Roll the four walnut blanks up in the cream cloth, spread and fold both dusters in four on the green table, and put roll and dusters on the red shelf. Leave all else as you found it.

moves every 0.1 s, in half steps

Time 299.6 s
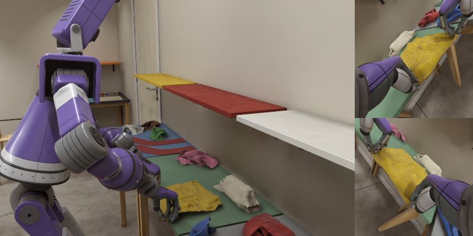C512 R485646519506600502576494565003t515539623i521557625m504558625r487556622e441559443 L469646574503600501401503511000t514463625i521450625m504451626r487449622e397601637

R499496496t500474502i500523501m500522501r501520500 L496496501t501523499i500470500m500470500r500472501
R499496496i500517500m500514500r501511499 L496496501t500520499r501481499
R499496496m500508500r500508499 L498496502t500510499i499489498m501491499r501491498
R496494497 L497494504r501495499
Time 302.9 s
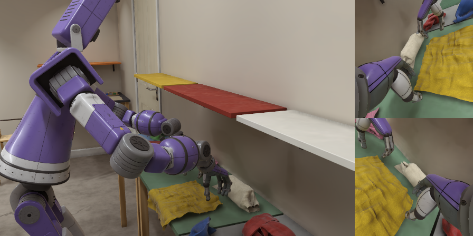C512 R530637543500600500573500568051t515514625i521580625m504580626r488580622e467574469 L512639599500600500410500544051t515486624i521421625m504421626r488419622e426583647

R504504501500502500500i500495500m500495500r500495500 L500504498500488502500t500494500m500505500r500505500
R506508503500506500500t500505500i500495500m500495500r500495500 L503506496500482502500t500496500i500505500m500504500r500505500
R505510505500508502500t500502500i500499500m500499500 L505506497500476502500i500501500m500501500
R506510503498510502500t500507499i500496500m500498500 L504508499500474500500t500493499i500504500m500502499
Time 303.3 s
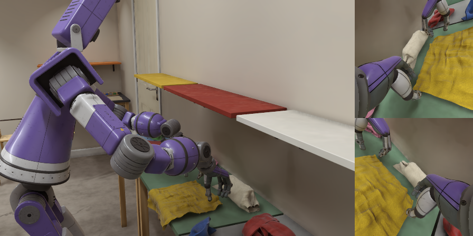C512 R530638543500600500575500566039t515519625i521574625m504574626r488574622e467575470 L512640599499600500406499535040t515481624i521426625m504426626r488425622e425585644

R507510503498510500500t500501500i500499500 L506508499500472500500t500501500i501500500m500501500
R507510505500508500500t500504499i500497499m500497499 L504510499502474502500t500497500i500503500m500502500
R507510505500508502500t499498500i500501500m500499500 L505508497502472502500t500502500i500499500m499500500
R507510503500508502500i500501500 L505508497500472502500
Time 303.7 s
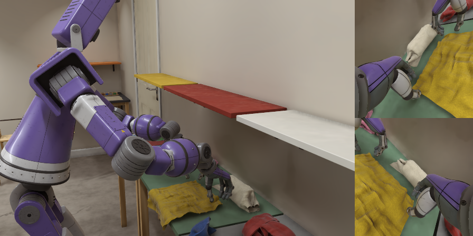C512 R532641544499600499579502561033t515523624i521572625m504572625r488573622e467577473 L513642599498600500401498513035t515478624i521428625m504428625r488426622e425588640

R507510503500508500500m500501500 L505508497500474502500t500501500i500499500
R507510503498510500500 L504508499502474500500
R506510503498510502500 L505508497502474500500
R505512505500508502500 L502510498500476502500
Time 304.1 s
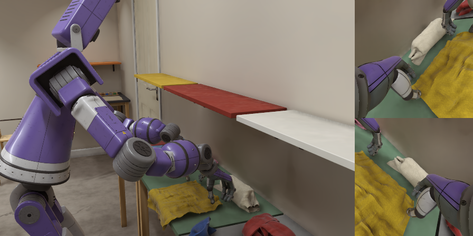C512 R533643545498600498583503555037t515521624i521573625m504573625r488573622e467579476 L514644598497600499400497494037t515479624i521427625m504427625r488426622e426591635

R506512503500506500500 L504508499500480502500
R502512502500504500500 L502508498502486500500
R500512502 L500510498502490500500
R500512500 L498512500
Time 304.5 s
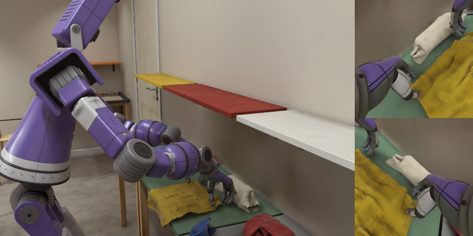C512 R534646546497600499585503553037t515521624i521573625m504573625r488573622e467580478 L515646598496600499402496482037t515479624i521427625m503427625r488426622e426592631

R500514500 L498510500
R498512500 L498508498
R498508500500502500500 L500508500
L500504500
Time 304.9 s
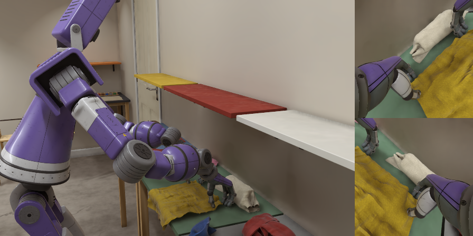C512 R534648546497600499585503552037t515521624i521573625m504573625r488573622e467581478 L515648598496600499402496482037t515479624i521428625m504427625r488426622e426593630

hold
hold
Rt500502500i500498500m500498500r500497500 L498506500t500498500i500502500m500502500r500503500
Rt500508500i500493500m500492500r500495500 Lt500492500i500507500m500508500r500505500
Rt500501500i500497500m500499500 L498508500t500499500i501500500m501500500r500505500
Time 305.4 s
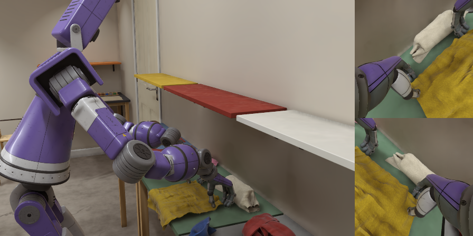C512 R534648546498600499585503552029t515525624i521570625m504568625r488570622e467581478 L515648598497600499402497482029t515475624i521429625m504431625r488430622e426593630

Rt501505499i500498500m500499500r500496500 Lt500495500i500503500m501501500r500505500
Rt501509498i500495499m500499499r500495500 L496510499t501491498i500506499m500502499r500505500
Rt501510498m500497499 L496512501
L496512501
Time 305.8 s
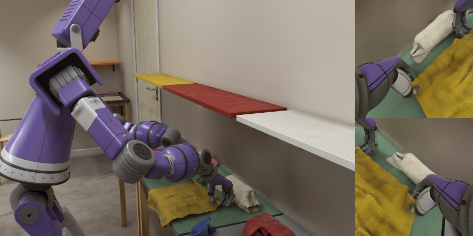C512 R534648545497600499585503552018t516533622i521566624m504567624r488564622e467581478 L515648598498600499402498482020t516467622i521431625m504433624r488435622e426593630

Rm500498500 Lt500497499i500506499r500502500
Rt500502500i500498500m500498500r500499500 Lm500501500
hold
Rt500502500i500498500m500498500r500498500 Lt500499500m500501500
Rt500502500i500497500r500498500 Li500504500
Rt500502500m500498500r500498500 Lm500501500r499501500
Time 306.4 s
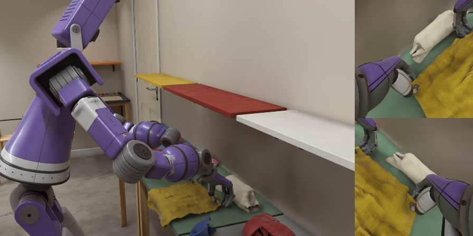C512 R534648545497600499585503552012t516537622i521563624m504564624r488562622e467581478 L515648598498600499402498482015t516464622i521434624m504434624r488437622e426593630

Rt500502500i500497500m500498500r500498500 Lt500499500
R498502500t500502500m500498500r500498500 L492512500502500502500i500504499m500501500r500501500
R498502498500500498500t500503499i500497499m500498500r500498500 Lt500498500i500505499m500501500r500501500
R498502498m500498500r500498500 L490512500502500500500m500501500
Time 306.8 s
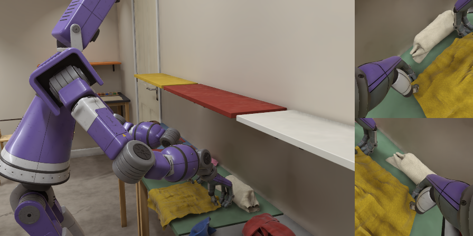C512 R533648545498600499585502552007t516539622i521561624m504562624r488560622e466582478 L515648598498600499402498482013t516463622i521436624m504435624r487438622e425593630

R498500498500500498500 L490512500m500501500r500501500
R496500497502500498500 L490512500m500501500r500501500e497500507
R496500497503500496500m500499500 L490514500502500502500m500501500e497500507
Ri500499500 L489514502502500500500r500501500e493502503
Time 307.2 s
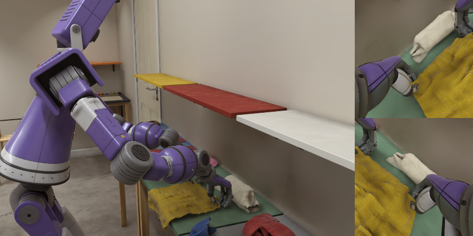C512 R533648545500600500585500552005t516540621i521560624m504561624r488559622e465582476 L514648598500600500402500481011t516462622i521437624m504437624r487439622e425593632

R498500500500500498500 L487514502t500499500i500504500m500501500
R498500500500500498500t500501500r500499500
Ri500499500 L490516500502502502500r500501500
R500500498502500498500m500499500 Lt499499500i500505499m500501500
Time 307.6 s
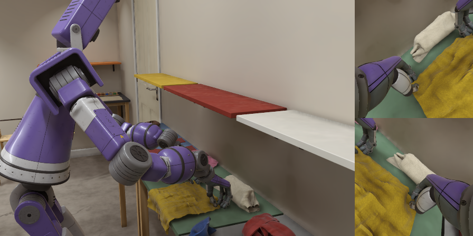C512 R532648545501600500585499552004t516541621i521559624m504560624r488558622e464582476 L513648598502600500402502482009t516461622i521436625m504437624r487440622e424594632

Lr500501500
Rt500501500i500498500 Lt500499500m500501500r500501500
Rm500499500r500499500 Lt500499500m500501500
Rt500502500
hold
R500496500t499494502i500505501m500505501r500506501 L492512500t500506501i500499500m500496501r500495500
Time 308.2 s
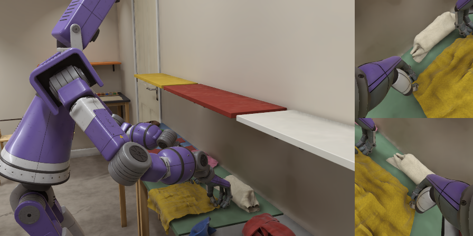C512 R532648545502600501585498552002t516541622i521558624m504559624r488557622e464582475 L513648598502600500402502482008t516460622i521437625m504439624r487441622e423594632

R500490500t499481502i500515501m500514501r500512501 L492506500t499518502i500490501m500487501r500484501
R502482500500498500500t499473502i500520501m500516500r500523500 L494498501t499526502i500483501m500482501r500481500
R502478502500494500500t500477501i500517500m500514500 L495490503500506502500t499524502i500483501m500484501r500487500
R500482500500488500500i500510500m500510500r500512499 L497486504500514500500t500519500i500488500m500491500r500491499
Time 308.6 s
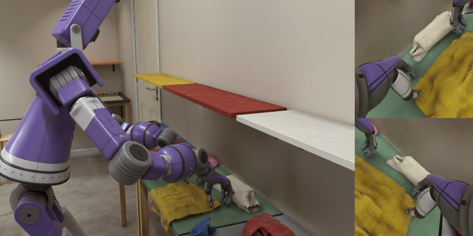C512 R532645545501600501584498554044t515517624i521577625m504575625r488577622e465581474 L512647598501600500401501483046t515483624i521422626m504422626r487423622e423594633

R496486499498482500500t500495500 L498488502500522500500t500507500i500496500
R494492499498478500500 L496492501500526502500t500501500i500500499
R494494497500474502500r500501500 L496494501500530502500t500497500i500501500
R494494497500472502500 L495494503500532502500r500499500
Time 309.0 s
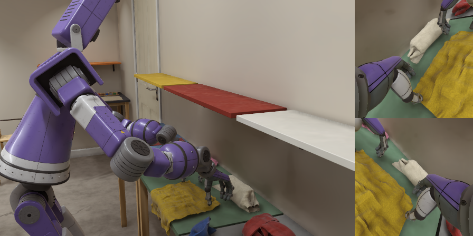C512 R532642544501600501575499566054t515512624i521581625m504581625r488581622e467577472 L512645598500600501400500502056t515489624i521418625m504418625r487419622e423591638

R494496499500472500500 L495496503500532502500
R494496499500472500500 L495494503500532500500
R494496497500472502500 L493496503500532502500
R494494499500472502500 L494496501498532502500
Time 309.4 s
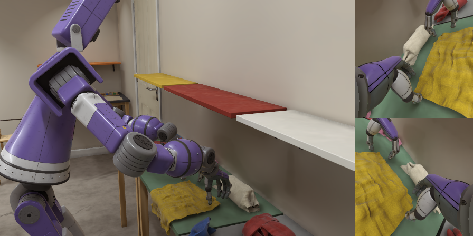C512 R530641544501600501560499580054t515512624i521581625m504581625r488582622e469573471 L510644598499600501403499526055t515488624i521418626m504418625r487418622e423587643

R494496499500474500500e513484498 L495496503498530502500
R496496499500478500500 L498496502500526500500
R498496498500484500500 L498496502500520500500
R498500500500490502500
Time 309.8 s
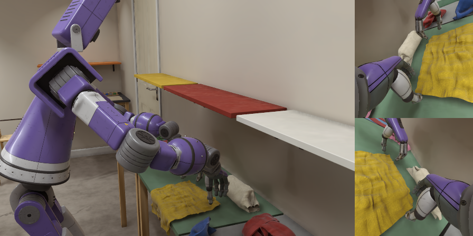C512 R529640544501600501546499589054t515512624i521581625m504581625r488582622e471571471 L510643599499600500410499543055t515488624i521418626m504418625r487418622e425584647

R498500500
hold
hold
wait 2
L498502500
